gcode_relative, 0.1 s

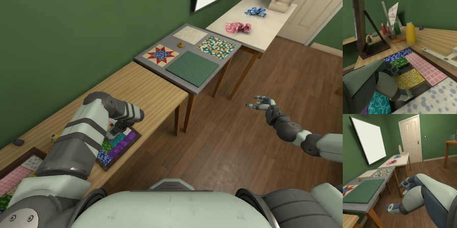R 499 -380 255, 68 57 -46, 65 -76 0, 34, tips 13 7 105, 13 71 106, 5 36 62, -8 34 55. L 445 361 23, 36 42 -83, 77 -64 1, 34, tips 13 -7 105, 13 -71 105, 6 -37 59, -8 -35 52. Base. Head 0 58. Camera 123 -2 750, 53 0 -85, 0 -100 0

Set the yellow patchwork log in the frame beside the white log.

T1 G91 G1 X0.0 Y0.0 Z0.0 A0.0 B0.0 C0.0 S32.8
T2 G91 G1 X-0.1 Y0.4 Z-0.2 A0.1 B-0.3 C0.0 S33.6
T2 M100 (ring) 0.0 0.4 1.5
